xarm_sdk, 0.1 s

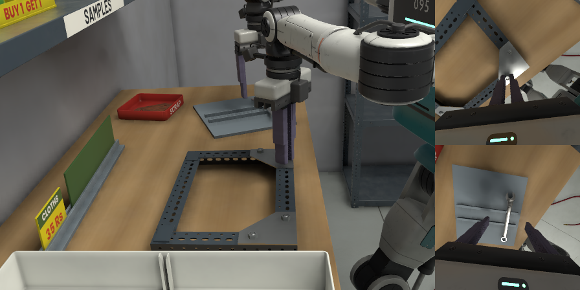R 345 -389 69, -3 0 -100, -100 -7 3, 102. L 410 -12 52, 0 0 -100, -77 -64 0, 12. Base. Camera 677 832 478, -14 -90 -41, -98 19 -7
right.set_servo_cartesian([344.9, -389.0, 68.6, 178.2, 0.2, -85.8])
right.set_gripper_position(679)
left.set_servo_cartesian([409.8, -12.3, 52.4, -179.9, 0.0, -50.2])
left.set_gripper_position(81)
base.move(0.0, 0.0, 0.0)

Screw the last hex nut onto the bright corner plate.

right.set_servo_cartesian([345.0, -388.9, 68.5, 178.2, 0.2, -85.8])
left.set_servo_cartesian([409.8, -12.3, 51.4, -179.9, 0.0, -50.4])
left.set_gripper_position(3)
